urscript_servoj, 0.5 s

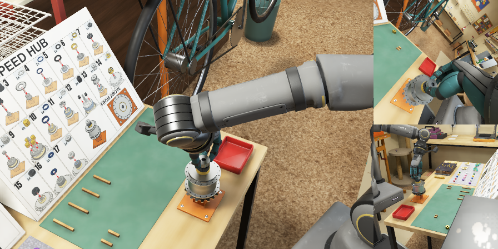R joints 2 10 46 103 -37 93 129, 375 139 133, 0 0 -100, 20 -98 0, 17, tips 15 24 104, 20 55 105, 4 54 105. Torso joints 440. Camera 14 538 722, 53 -51 -68, -69 -72 1
servoj([0.0393, 0.1692, 0.8096, 1.7966, -0.6437, 1.6236, 2.2559])
rq_move(200)
set_thumb([0.015, 0.024, 0.104])
set_index([0.020, 0.055, 0.105])
set_middle([0.004, 0.054, 0.105])
set_torso([0.440])

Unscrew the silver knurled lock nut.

servoj([-0.1087, -0.3729, 0.3746, 2.2660, -0.2925, 0.6895, 0.7253])
rq_move(248)
set_thumb([0.013, 0.045, 0.097])
set_index([0.018, 0.043, 0.102])
set_middle([0.004, 0.043, 0.101])
